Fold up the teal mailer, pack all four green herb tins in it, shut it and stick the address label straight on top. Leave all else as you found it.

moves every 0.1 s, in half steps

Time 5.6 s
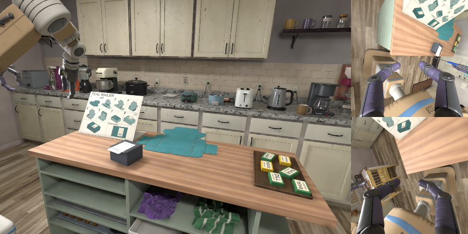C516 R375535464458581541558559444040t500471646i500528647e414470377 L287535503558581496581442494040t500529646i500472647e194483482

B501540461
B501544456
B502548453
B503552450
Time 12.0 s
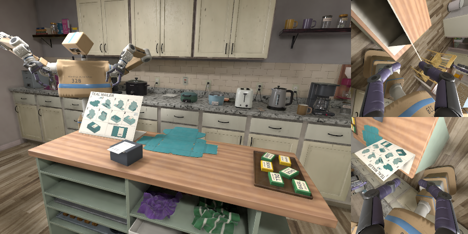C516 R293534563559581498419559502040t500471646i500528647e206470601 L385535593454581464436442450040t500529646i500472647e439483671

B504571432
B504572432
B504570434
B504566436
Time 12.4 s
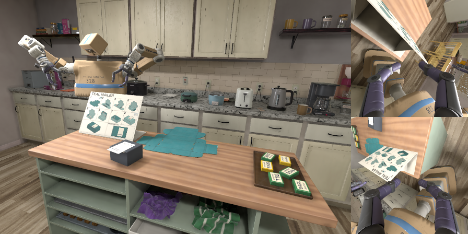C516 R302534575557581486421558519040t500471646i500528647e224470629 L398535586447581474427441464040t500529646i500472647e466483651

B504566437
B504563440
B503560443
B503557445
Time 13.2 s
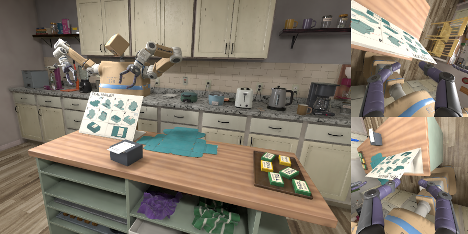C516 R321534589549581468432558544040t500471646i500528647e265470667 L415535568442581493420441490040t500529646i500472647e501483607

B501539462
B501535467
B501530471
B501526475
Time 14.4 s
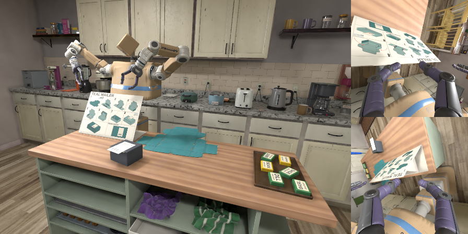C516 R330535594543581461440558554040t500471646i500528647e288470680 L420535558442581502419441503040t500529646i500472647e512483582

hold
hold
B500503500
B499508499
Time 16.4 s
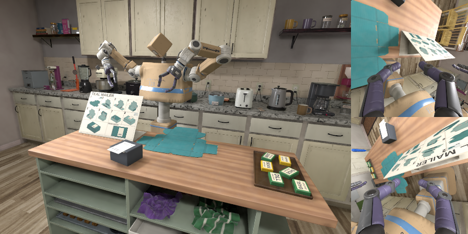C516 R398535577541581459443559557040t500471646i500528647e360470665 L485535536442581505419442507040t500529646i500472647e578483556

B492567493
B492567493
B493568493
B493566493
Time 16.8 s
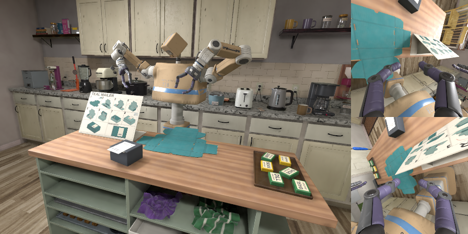C516 R425534569540581458444558559040t500471646i500528647e389470657 L511535526442581507419441509040t500529646i500472647e605483544

B492566493
B492567493
B493565493
B493563494
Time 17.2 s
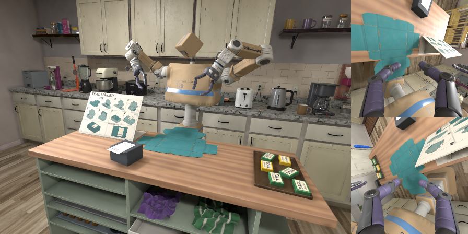C516 R451534561539581457445558560040t500471646i500528647e417470650 L537535516442581508420441511040t500529646i500472647e630483532

B493562494
B493559494
B494556494
B494552494
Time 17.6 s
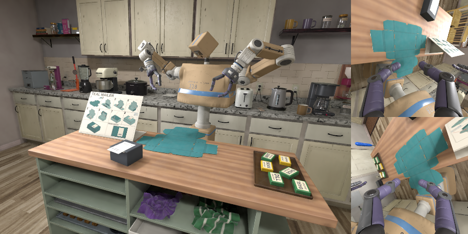C516 R475534553538581456446558561040t500471646i500528647e442470642 L559535506442581509420441512040t500529646i500472647e653483520

B494550495
B495545495
B495542495
B496539496
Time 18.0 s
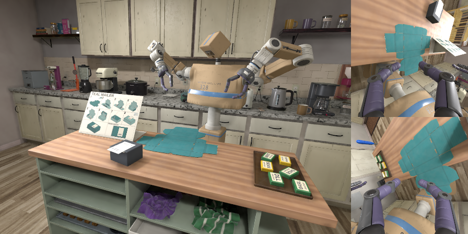C516 R492534546538581456447558562040t500471646i500528647e462470637 L576535498442581510420441514040t500529646i500472647e670483511

B496534497
B497529497
B497524497
B498520498
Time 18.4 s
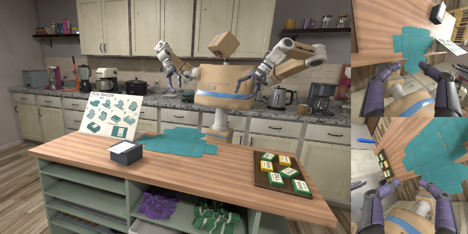C516 R504535542537581455448558562040t500471646i500528647e474470632 L588535493442581511420441514040t500529646i500472647e682483505

B498515499
B499510499
hold
hold
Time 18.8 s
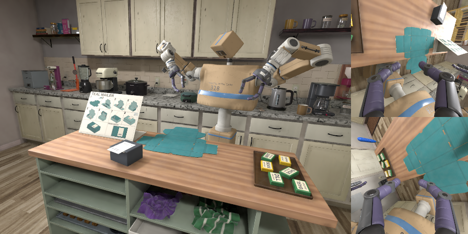C516 R508534540537581455448558562040t500471646i500528647e479470631 L592535491442581511420441515040t500529646i500472647e686483503

hold
hold
hold
hold
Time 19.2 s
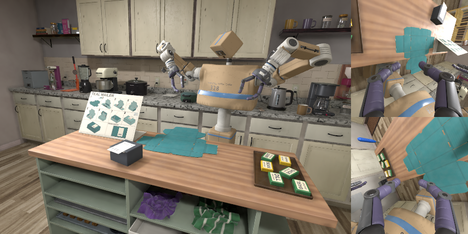C516 R508535540537581455448558562040t500471646i500528647e478470631 L591535491442581511420441515040t500529646i500472647e686483503

R500496503
R493494505500502500500
R482492508497506500500
R471488512496510502500
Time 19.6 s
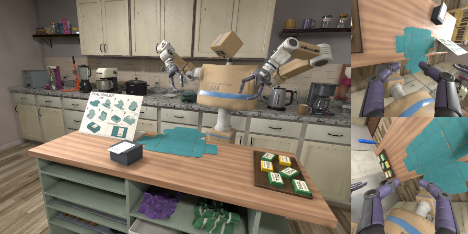C516 R506534541536581454449559563040t500471646i500528647e478471633 L591535491442581511420441515040t500529646i500472647e686483503

R461484517496512502500e502500528
R453480520494514500500e504500535
R446480525493518499500e503504542
R439478529491520498500e502510549
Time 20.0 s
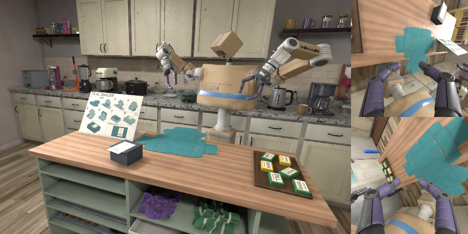C516 R495530544531579447457562566040t500471646i500528647e478471641 L591535491442581511420441515040t500529646i500472647e686483503

R436478534489522498500e499518555
R437480538490522496500e501520557
R439482542490524494500e499530558
R445488545488522489500e498540560
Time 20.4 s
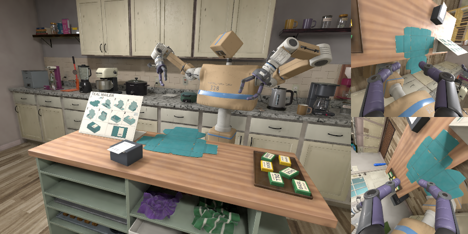C516 R481526552524572435471569566040t500471646i500528647e478477655 L591535491442581511420441515040t500529646i500472647e686483503

R452496543487520488500e496546555
R458500538486518485500e493554550
R469508532486514482500e491562540
R483514522486510480500e489566530
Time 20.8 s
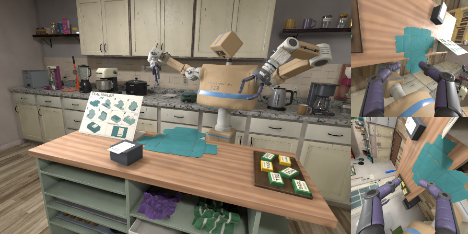C516 R471526560523562425488579561040t500471646i500528647e477490667 L591535491442581511420441515040t500529646i500472647e685483503

R496518510486506480500e486570519
R507522498487500478500e480572504
R520524486489496479500e478572489
R532524475492492482500e475568478
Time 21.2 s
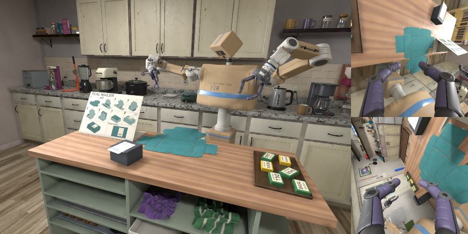C516 R472531559531549419502585553040t500471646i500528647e473505669 L591535491442581511420441515040t500529646i500472647e685483502

R546520466493486483500e471560461
R555516458496482486500e470552449
R565512453499480492500e471540439
R569508455500478497500e473524434 Le497498500
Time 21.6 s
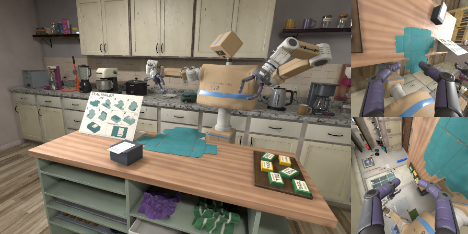C516 R483535550546543423505586551040t500471646i500528647e467517659 L591535491443581511420442515040t500529646i500472647e685483502

R571504459503476503500e476508431
R571504464505474507500e480494429
R567504469506476511500e484480430
R561506474508478515500e487472433
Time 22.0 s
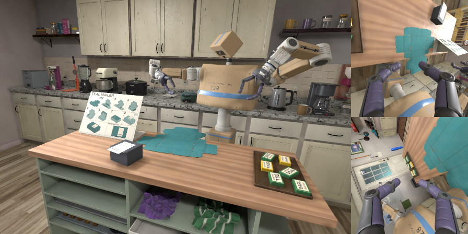C516 R499537542558548434491584553040t500471646i500528647e463516644 L591535491443581511420442515040t500529646i500472647e686482503

R553506480510480519500e492462437
R542506486511482523500e499450441
R532504491511486523500e504448447
R522506496510490525500e509448457
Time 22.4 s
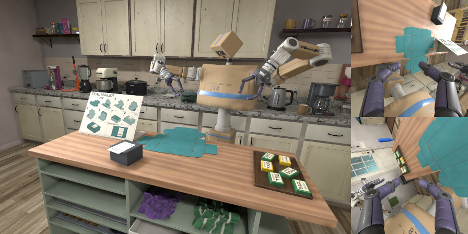C516 R508540538556564447468575558040t500471646i500528647e463503630 L591535491442581511420442515040t500529646i500472647e686483503

R511506499510492525500e512444465
R501504501509494524500e514450469
R497502503507496522500e514456475
R495500503506498521500e514460481
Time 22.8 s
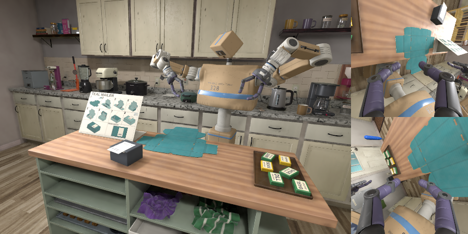C516 R508542538548575453455566560040t500471646i500528647e465495626 L591535491442581511420441515040t500529646i500472647e686483503

R492498503505498518500e515460486
R490498505505500515500e513466488
R493498505504500511500e511476491
R496498504503500508500
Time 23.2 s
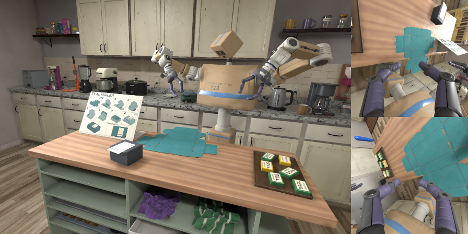C516 R506542539539581456448558562040t500471646i500528647e468488625 L591535491442581511420441515040t500529646i500472647e686483503

R497496503
hold
hold
R491540492503494505500 L467528516
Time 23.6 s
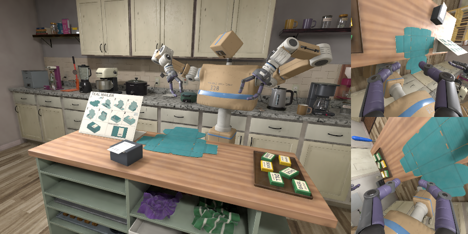C516 R505542539537582457447557563040t500471646i500528647e468487624 L591535491442581511420441515040t500529646i500472647e686483503

R479582481508486509500 L435556528499498499500
R473600476508482509500 L421568532500496497500
R475598478506482511500 L421568535
R476594482506484511500 L424566537500498500500
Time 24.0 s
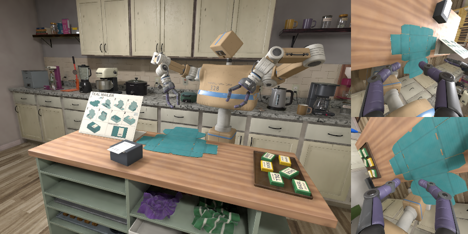C516 R500563534536587467435549558040t500471646i500528647e468493613 L575549497444582510419443513040t500529646i500472647e671484496

R476594482508484512500 L427566537499498499500
R476598479508484512500e518532428 L423568536499496499500
R476598479506484511500e524534428 L421568535
R476596479506484511500 L426566533500498500500
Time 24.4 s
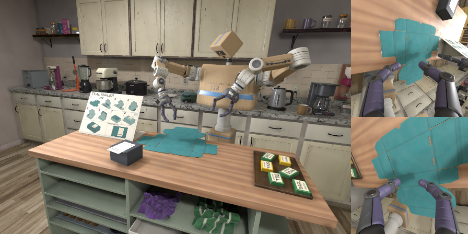C516 R493587528532592478423539551040t500471646i500528647e473502595 L556566505445583509418445512040t500529646i500472647e645491492

R478588480506484511500 L426566533499496499500e400534505
R488552489503490508500 L424568535e399538512
R499514499 L424568535
L424568535499498499500
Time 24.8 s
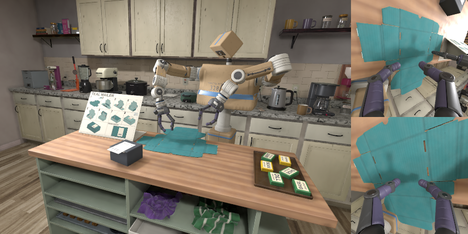C516 R491598526530594483419534547040t500471646i500528647e475505590 L541579511446584508417446511040t500529646i500472647e629498495

L426568533499496499500
R503496500 L424568535
L430562531497496500500
L456538520
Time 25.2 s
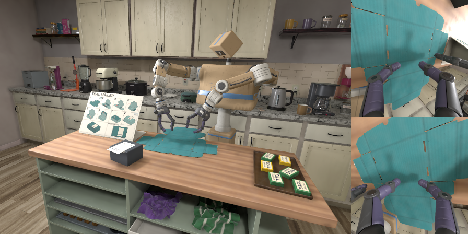C516 R491597526529594482419534547040t500471646i500528647e475505590 L525594518448585506416447510040t500529646i500472647e611510503

hold
hold
L506496500501500501500
hold
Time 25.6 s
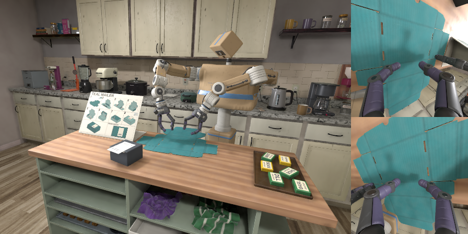C516 R491597526529594482419534547040t500471646i500528647e475505590 L523596519447585506416447509040t500529646i500472647e609511504

L501498501
R503502503 L503502503
R506524502 L506524502
R507546501 L507548501
